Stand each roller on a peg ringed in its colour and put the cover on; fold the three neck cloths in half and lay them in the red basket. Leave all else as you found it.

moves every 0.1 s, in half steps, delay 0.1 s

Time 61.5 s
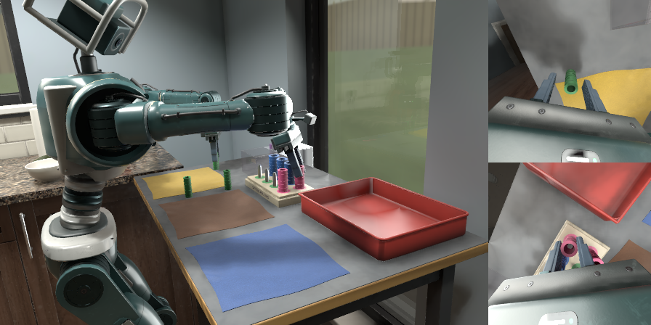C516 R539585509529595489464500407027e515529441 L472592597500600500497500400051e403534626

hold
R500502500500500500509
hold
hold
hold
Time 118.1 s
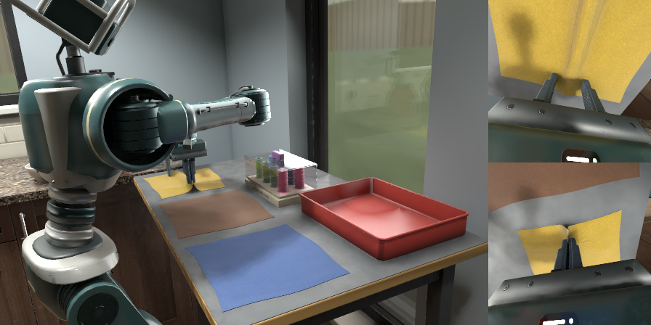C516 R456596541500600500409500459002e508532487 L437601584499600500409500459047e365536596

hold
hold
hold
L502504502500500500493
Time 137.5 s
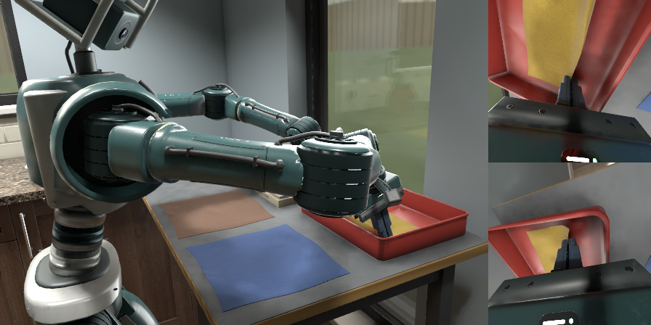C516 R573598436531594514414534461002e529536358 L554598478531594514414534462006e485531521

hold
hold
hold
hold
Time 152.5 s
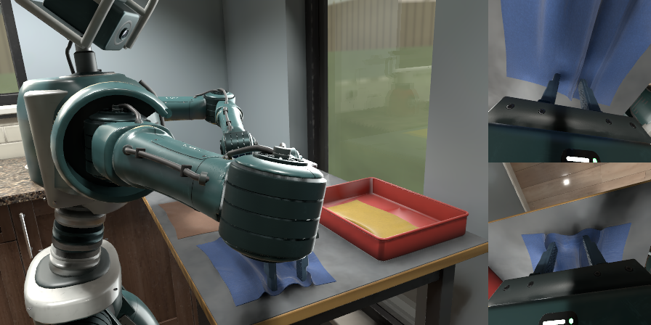C516 R517601404501600500409501459050e509533330 L499601447501600501408501460036e486534519

hold
L494508499500500502500
hold
R496504496498500500518 L494508497500500502512
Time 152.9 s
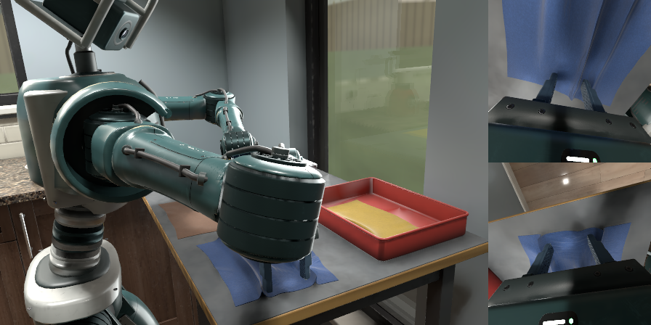C516 R517601404500600501409500459066e509533330 L499601447501600501409501460046e486534519

hold
hold
R498506498 L494508499
hold
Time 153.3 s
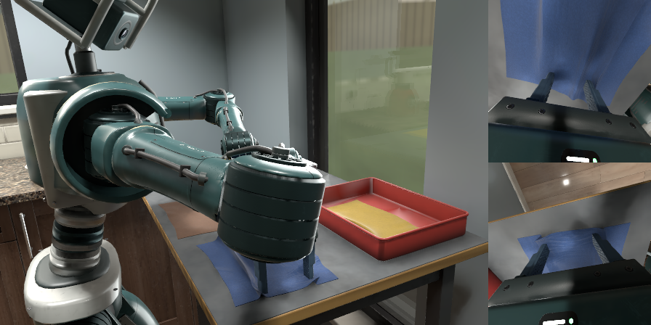C516 R517601403500600500409500459083e509533330 L499601447500600501409500460058e486534519

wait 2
R498494498 L494496499
R498482498 L494482499
R498472498 L500472500
R500470500502500500490 L498472500500500500488
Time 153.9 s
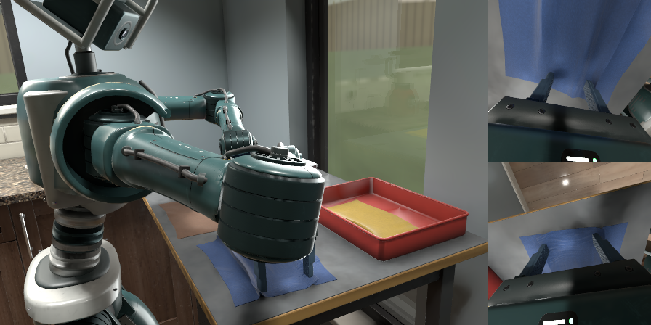C516 R517600403500600500409500459084e509533329 L498600446500600501408500460058e486533519

R500482500500500500462 L492482497
R502492502 L488492495
L492498497
L498500498
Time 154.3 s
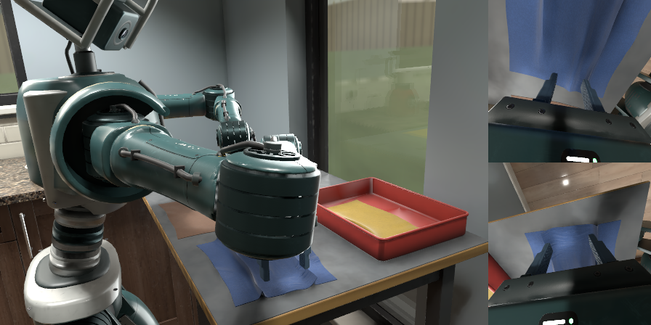C516 R517595403500600500409500459066e508531329 L496595446500600501408500460046e486531519

hold
hold
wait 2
R498504498 L500504500
R496508498 L500510500
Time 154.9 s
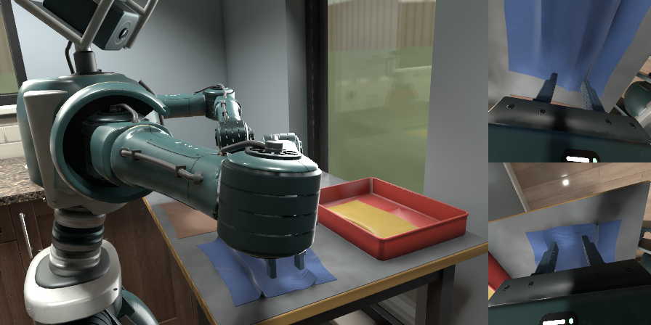C516 R517595403500600500409500459046e509531329 L496595446500600501408500460046e486531519

R494514499 L498514500
R492518501 L498516498
R494518501 L500518498
R496518500 L500520500
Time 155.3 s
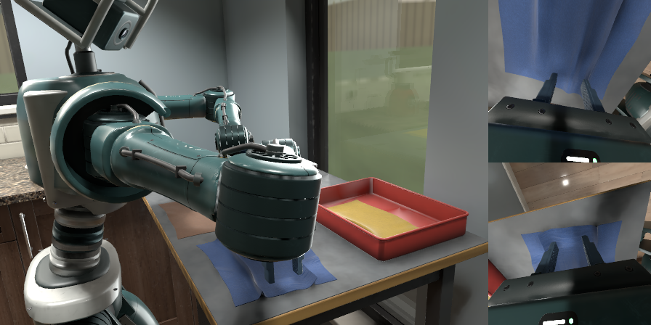C516 R516598403500600500409500459046e509532329 L496598446500600501408500460046e486533518

R500518500 L500520502
R500516500 L501524506
R502510500 L502516504
R500506500 L500508502500500500497
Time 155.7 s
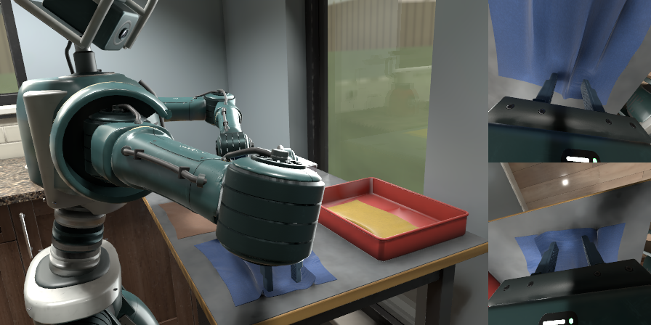C516 R515601403500600500409500459046e509533329 L496601445499600500409499460047e486535518

L500510502500500500490
R500508500 L500510502502500500490
L502510502502500500508
hold
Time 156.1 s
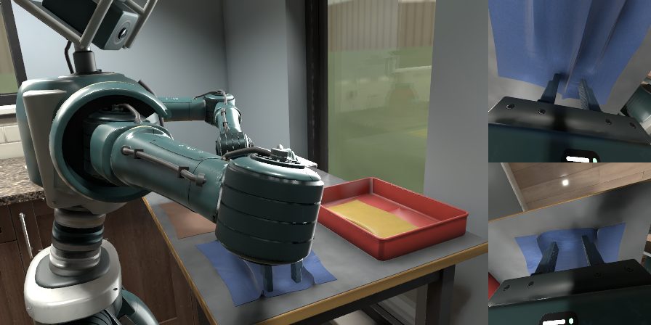C516 R515601403500600500409500459046e509533330 L496601445499600500409499460037e486535518

hold
L496510498500500500500
hold
hold
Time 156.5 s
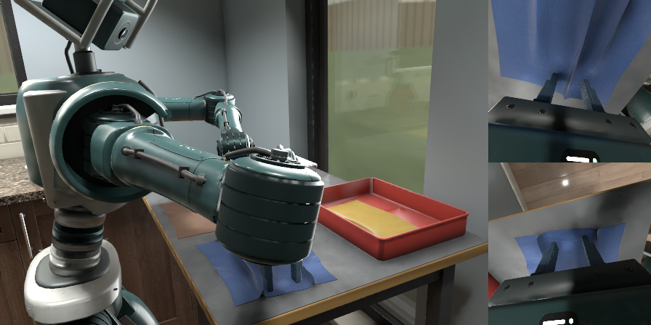C516 R515601403500600499409500459046e509533330 L497601446500600500409500459045e486535518

R502508500502500500494 L496510498500500500495
hold
hold
R502508502500500500500
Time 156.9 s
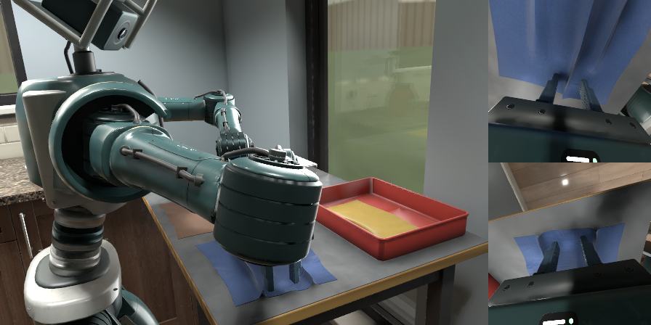C516 R515601403500600500409500459041e509533329 L496601445500600500409500459040e486535518

R502508502500500500493 L500510500500500500494
hold
R502508500
hold
R502508500502500500494 L502510502502500500494
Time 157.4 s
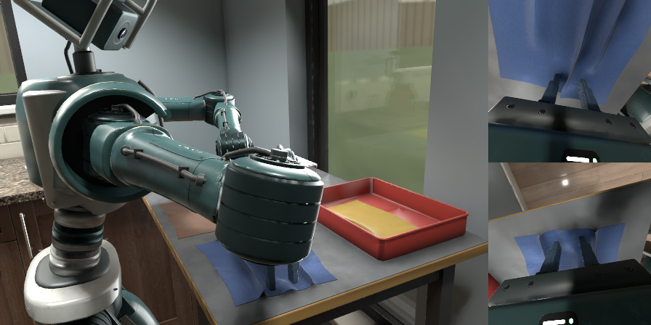C516 R515601403500600499409500459035e509533330 L496601445499600500409499459035e486535518

hold
hold
L502510504500500498500
R504508500500500500493 L502510504500500498493
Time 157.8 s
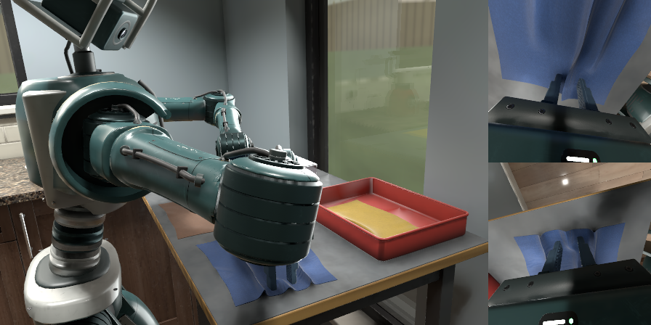C516 R515601403500600500409500459030e509533329 L496601445499600500409499460030e486535518

hold
hold
hold
R504508500500500500494 L506510503502500500493
hold
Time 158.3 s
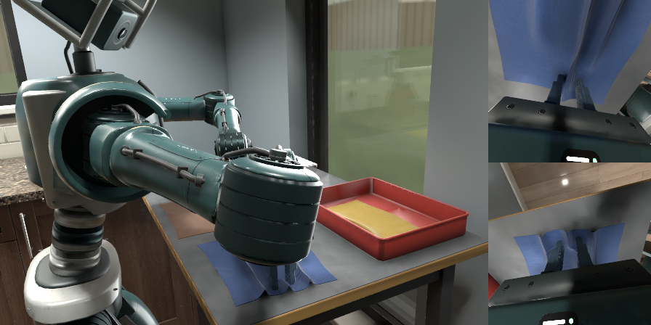C516 R515601403500600500409500459024e509533329 L495601445499600500408499460024e486535518

hold
hold
R504508500500500500493 L504510504500498498494
hold
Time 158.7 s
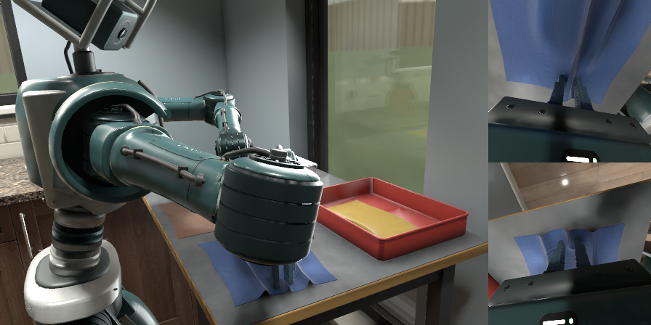C516 R515601403500600500409499459014e509533330 L496601445499600500408500460014e486535518

hold
hold
R502508500502502500494 L504510502502500500493
R502508500500502500494 L504510502502500500493
R504508500500500500500
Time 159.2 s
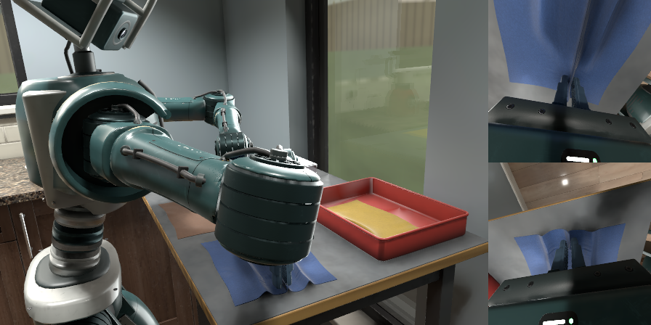C516 R515601403500600500409500459004e509533329 L496601445500600500409500459005e486535518

hold
L502510502500500500500
hold
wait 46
R504502500 L502504502e500492502
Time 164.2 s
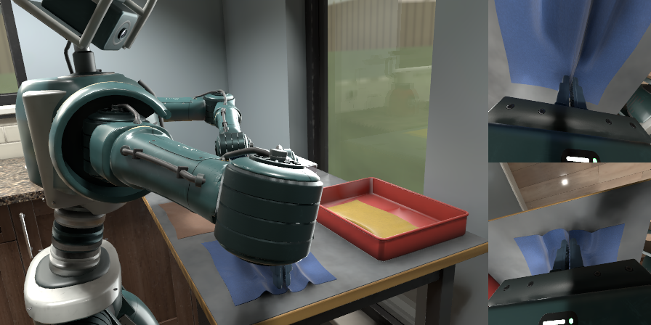C516 R515601403499600500409499459004e509533329 L496601445500600500409500460004e486535518

R504496500 L502498502
R502484500500500500495 L502486502500500500495
R500470500 L500472500
R498460500 L500458500
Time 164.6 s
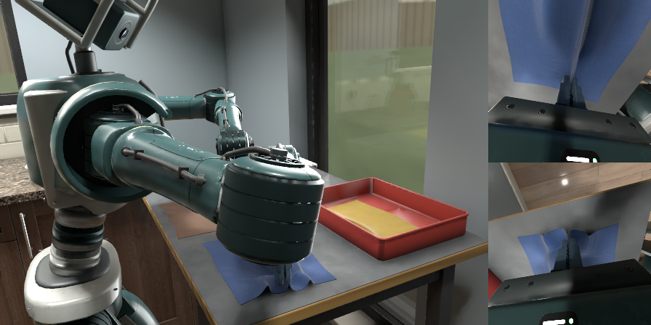C516 R515599403499600500409499459002e509533329 L496599446500600500409500459003e486533518

R498452500 L500452500
R500448500 L500448500
R500446502500500500500 L500446500
R500446502 L500446500
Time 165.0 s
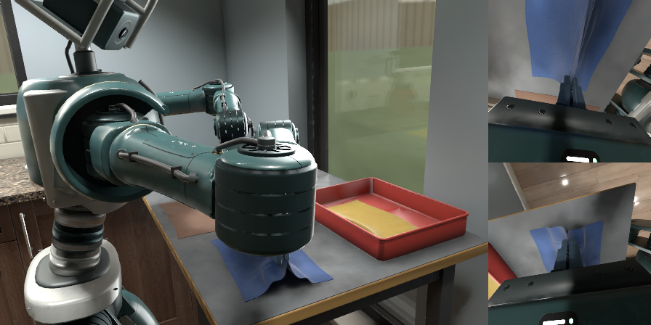C516 R515588403500600500409500459002e508530329 L496588446500600500409500459002e486528519

R502448500 L502446500
R502448500 L502448500
R502446502502500500500 L502448500
R507448505 L506448503
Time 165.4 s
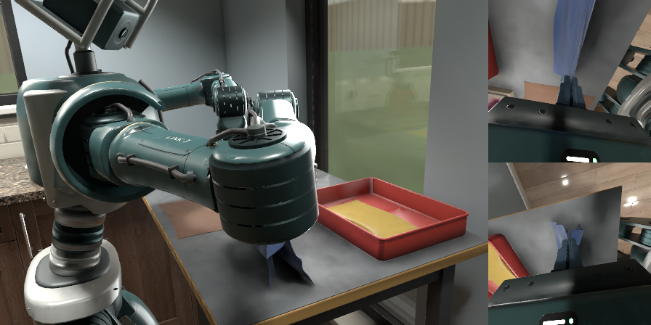C516 R516576403500600500409500459002e508527329 L496577446500600500409500460002e485522519

R511450507 L511448507502500498500
R519452512500500498500 L519452512
R525456516502500496500 L525458516502500496500e493472507
R530462519502500496500 L532462519502500496500e491472509
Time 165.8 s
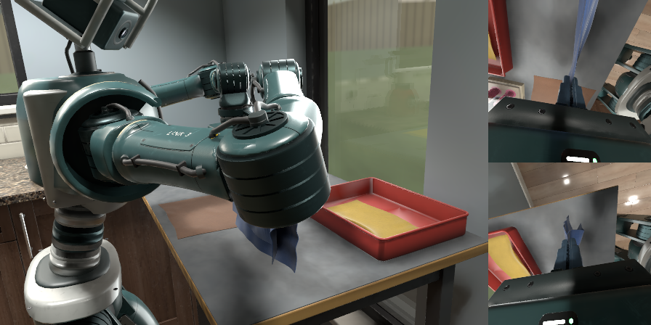C516 R519565405501600501409501459002e510524331 L500565447501600501409502460002e484517519

R532466519502500496500 L532466519502500496500
R528472518502500496500 L528472518502500496500
R523478514 L523478514
R515486509 L517484509502500498500
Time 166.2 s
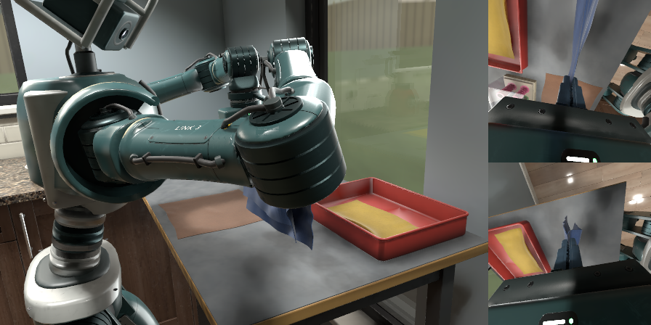C516 R525558409504600502409504459002e515522335 L506558451504600502409505460002e483512521

R508492505502500498500 L508492505
R504498504 L504496502
R502500502
hold
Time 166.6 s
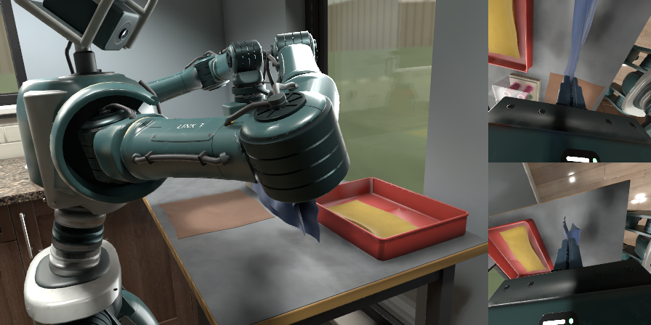C516 R527556411505600503409506459002e516521337 L508556452505600503409506460002e482511521

hold
hold
hold
hold
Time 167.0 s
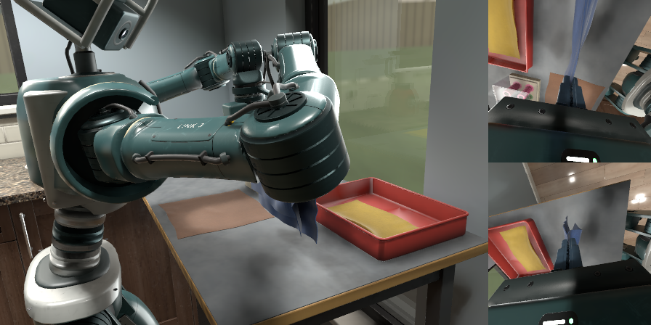C516 R527556411505600503409505459002e516521337 L508556452505600503409506460002e482511521

hold
hold
hold
hold
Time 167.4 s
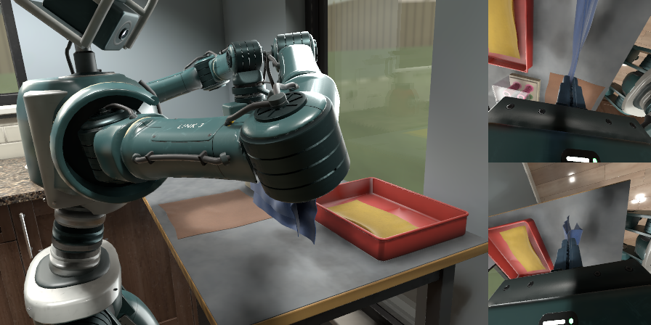C516 R527556411505600503409505459002e516521337 L508556452505600503409506460002e482511521

hold
hold
hold
hold
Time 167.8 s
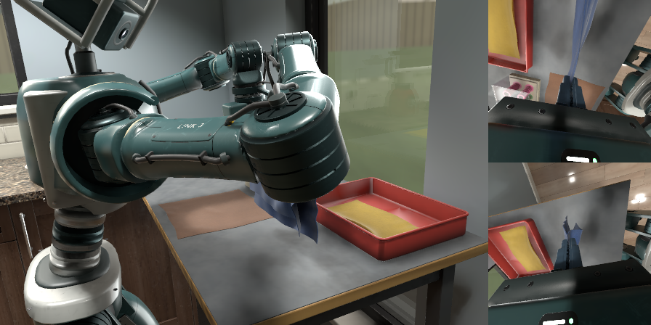C516 R527556411505600503409505459002e516521337 L508557452505600503409505460002e482511521

hold
hold
hold
hold
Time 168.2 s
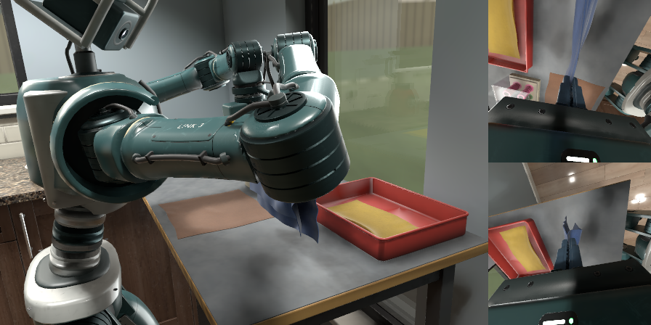C516 R527556411505600503409505459002e516521337 L508557452505600503409505460002e482511521

hold
hold
hold
hold
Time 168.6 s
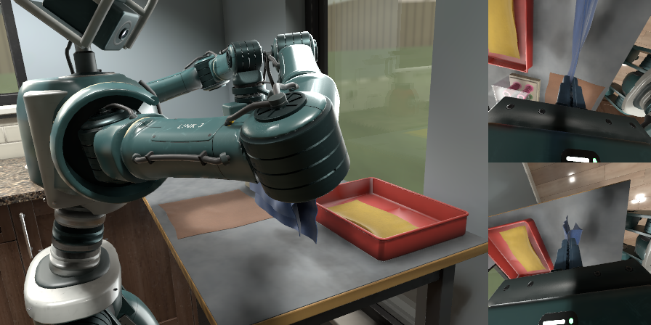C516 R527556411505600503409505459002e516521337 L508557452505600503409505460002e482511521

hold
R504502502 L502502502
R508504503 L508504505500500498500
R515508507500500498500 L517508509
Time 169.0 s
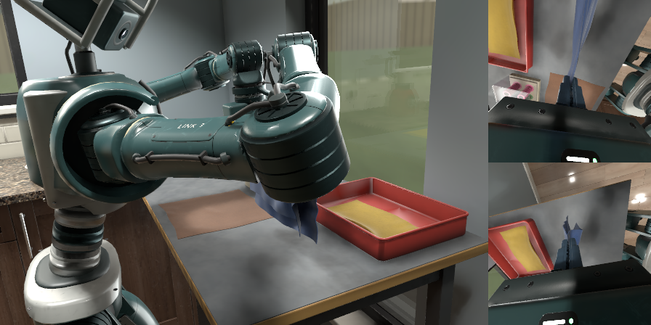C516 R528557411505600503409505459002e516521337 L508557453505600503409506460002e482511521

R521512510e504494504 L521512510502498498500
R527514512502500496500e505496506 L527514514
R531516513 L531516513502500496500
R533518513502500498500 L533518515
